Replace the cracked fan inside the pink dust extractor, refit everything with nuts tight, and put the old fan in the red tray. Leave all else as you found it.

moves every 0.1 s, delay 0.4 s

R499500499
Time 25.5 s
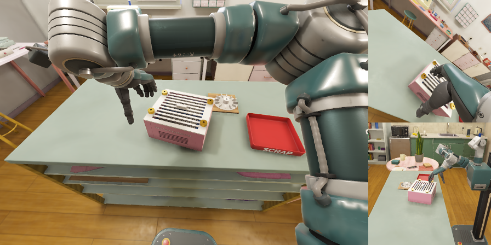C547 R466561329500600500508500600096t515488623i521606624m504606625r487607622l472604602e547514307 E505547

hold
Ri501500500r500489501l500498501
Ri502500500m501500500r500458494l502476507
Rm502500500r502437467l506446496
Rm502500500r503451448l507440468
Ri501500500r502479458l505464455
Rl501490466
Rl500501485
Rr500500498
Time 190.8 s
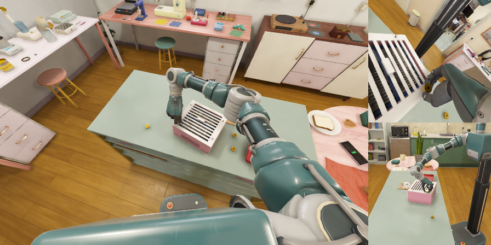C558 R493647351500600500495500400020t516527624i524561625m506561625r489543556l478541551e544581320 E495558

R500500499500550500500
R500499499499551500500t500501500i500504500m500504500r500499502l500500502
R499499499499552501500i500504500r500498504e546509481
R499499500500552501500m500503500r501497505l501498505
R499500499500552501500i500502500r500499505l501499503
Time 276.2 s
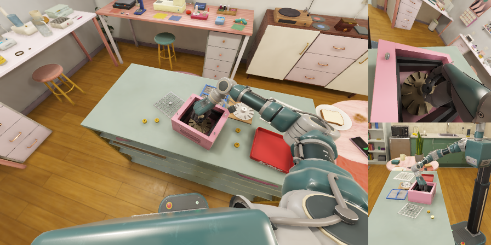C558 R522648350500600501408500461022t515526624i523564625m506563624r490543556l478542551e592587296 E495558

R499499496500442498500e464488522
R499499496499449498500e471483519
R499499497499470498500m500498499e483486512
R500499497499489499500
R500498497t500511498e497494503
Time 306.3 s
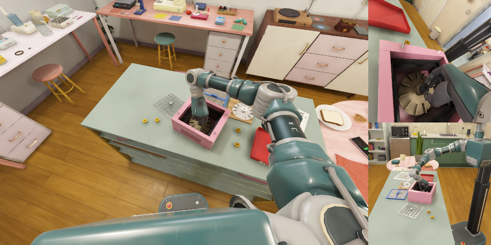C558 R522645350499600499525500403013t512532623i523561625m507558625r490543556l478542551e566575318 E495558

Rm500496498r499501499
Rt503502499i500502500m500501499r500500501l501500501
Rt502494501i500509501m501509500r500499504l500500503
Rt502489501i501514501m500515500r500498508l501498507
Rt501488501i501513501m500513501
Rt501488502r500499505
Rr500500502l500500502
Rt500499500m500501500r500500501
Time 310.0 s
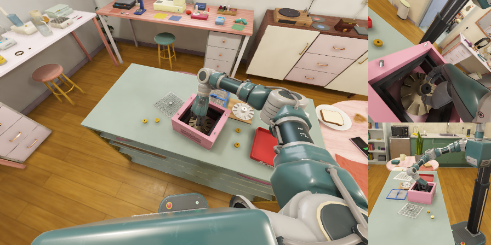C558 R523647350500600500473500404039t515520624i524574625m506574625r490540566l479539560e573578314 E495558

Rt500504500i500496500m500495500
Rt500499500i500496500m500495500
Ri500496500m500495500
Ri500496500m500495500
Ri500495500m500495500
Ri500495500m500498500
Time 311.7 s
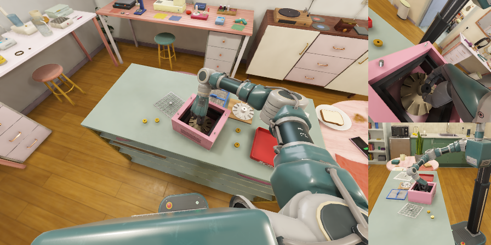C558 R523647350500600500473500404023t515524624i524562625m506562625r490540562l479539556e573578314 E495558

R500499498500486500500
R500498498501476500500r500501498l500501498e486494509
R500498499500481499500t500508499r500501499
R500498499500489499500i500495499r500501499l500501499
R501499499500484500500t498508498r499501499
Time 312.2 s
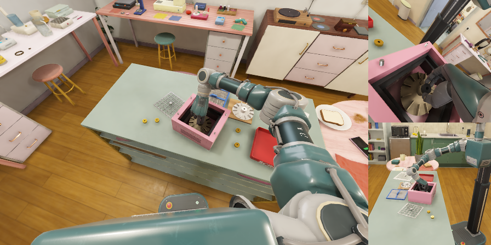C558 R522647350499600500481500402023t516524624i524562625m506561625r490541558l478541553e571578315 E495558

R501500499500475500500i499494498r499501499
R500500499500480500500
R501500499501491499500
R501499499
R501497500
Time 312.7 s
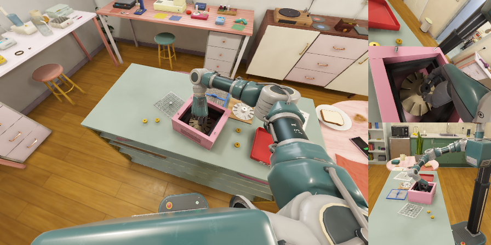C558 R523647350499600500511500401022t517525624i524563626m506560625r490542556l478542551e568576317 E495558

R501497500t496508498m500498499
R501497500
R501497499500500500500
R500497499
Rt501504500i500498500
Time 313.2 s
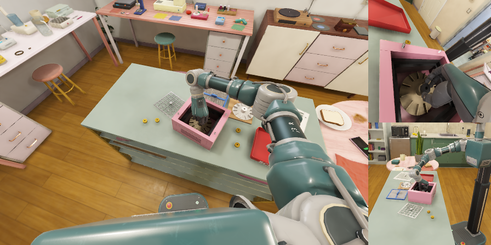C558 R523646350500600500524500403022t517525624i524564626m506560625r490543556l478542551e566575318 E495558

Rt502502500i500499500m500497499r500500501l501500501
Rt502503500m500496499
hold
Rr500500499l500500499
R499503500t501500500i500502500m500500499r500500501l501499501
R499504500t501495501i500508501m500506500r500499502l501498504
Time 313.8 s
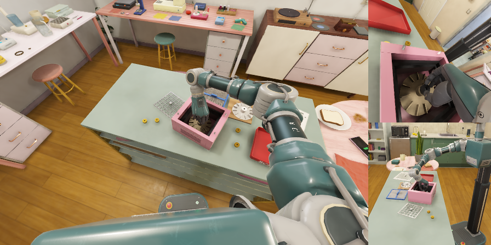C558 R523645350500600500524500403013t514531623i523559624m506560625r490542557l478542552e566575318 E495558

R499504499t501491501i501512501m500511500r500499506l501498507
R499505499500504500500t501489502i501511501m500511501r500499504
R499505499500523500500t501488502m500506500l500499504
R499504499500544500500t501486502i500502500r500500502l500500502e520507490
R500505499499555500500t501485502l500500501e530507485
R499500499499558501500t500495501r500500502e537506480
R498499498500558501500t500502500r500500502
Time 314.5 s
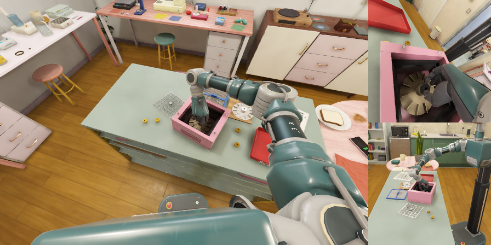C558 R523646351499600500519501402025t515531622i524571625m506571625r490541562l479539558e567576318 E495558

R498498498500557501500t500505500
R498499499500557501500r500499501e541500470
R499499500500557501500
R499499499500553502500
R499499499500548502500
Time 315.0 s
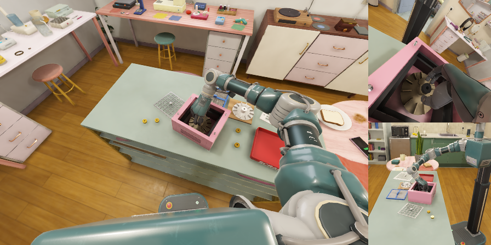C558 R522647350501600501428501430038t515519625i524572625m506572625r490541565l479539560e586579306 E495558

R498499500500544501500e520490483
R498499499500540501500
R498498499500537501500e510503486
R498499498500537501500e505520482
R499500499500539501500e500533479
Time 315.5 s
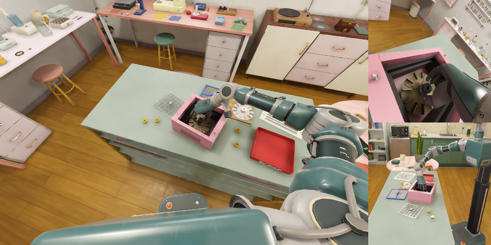C558 R522648351501600500401501510035t515522625i524572625m506572625r490540566l479539560e600577295 E495558

R500499500500541501500e493541479
R501499501500546500500e484547482
R501499500500553500500
R501500500500557500500
R500499500500557499500t500502500i500499500
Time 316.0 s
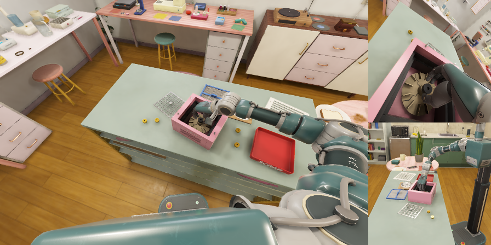C558 R522648351500600499431501573035t515522625i524572625m506572625r490540566l479539560e604582286 E495558

R500500499499557499500t500505500i500495500m500496500
R500500498499556500500t500505500e448527515
R499500498499540499500t500501500i500495500m500496500
R499500499499519499500i500495500m500496500
Ri500495500m500496500
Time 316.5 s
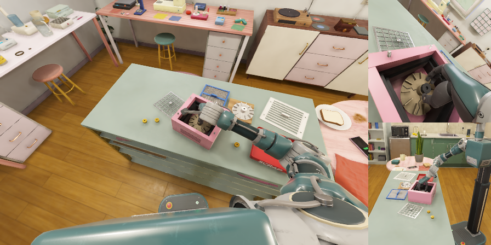C558 R523647351499600500529500596033t515523625i524571625m506572625r490540566l479539560e584608284 E495558

Ri500494500m500496501
Ri499500500m500496501
R498500498500500499500m500495500
Rm500494499
R499500499500499500500t500505499i500495499m500498499
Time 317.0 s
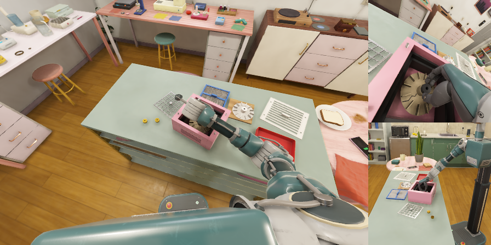C558 R523647351499600500570501572025t515524625i524564626m506565625r490540566l479539560e574613287 E495558

R498499499500483500500t500510498i500493499m500496498r500500498l500500498
R497499499500461500500t501513497i499492498m500495497r500500497l501500497
R497500498501448500500i499493498r500500497e549473488
R497499498501444500500t498510498r500500497l501501497
R497499498501443499500t494509498m500494498r500500497
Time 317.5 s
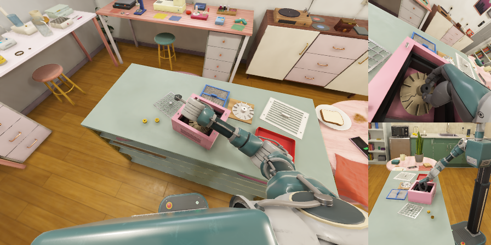C558 R523647351500600500569500572023t515524625i523564626m506561626r490540566l479539560e574613287 E495558

R497500498500443500500t491508498m500495498r500500497l500500498
R497500497500447501500t490508498r500500497l500500498e529457504
R495500497500453501500e520452515
R498500498500458500500m501494498r500501498l500501498e512453520
R500500499500461500500i499495499r500501498l500501498e505462519
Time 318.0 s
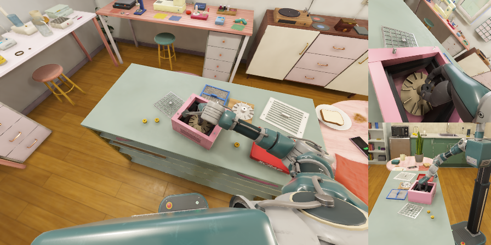C558 R522647351501600500489501599021t522527624i524564626m505562625r490540561l479540555e595599282 E495558

R501500500501464500500i500499500m501492497
R502499502501465500500t493509497m500491496r500501499l500501499
R501500501500462500500m500492497
R500499500500457500500i500497499m500493498r499501499
R499499499500453500500
